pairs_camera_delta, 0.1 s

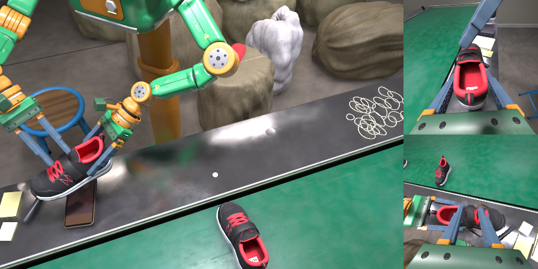R -333 47 754, 53 78 32, -79 60 -13, 36. L -292 67 826, -68 72 15, -57 -64 51, 66. Camera 839, 1 -61 -79

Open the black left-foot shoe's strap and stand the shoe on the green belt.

R: position x=+11 y=+16 z=+6 rotation rx=+0.1 ry=+0.0 rz=+0.0 | L: position x=+0 y=+0 z=+0 rotation rx=-0.1 ry=-0.1 rz=+0.1 grip=-10
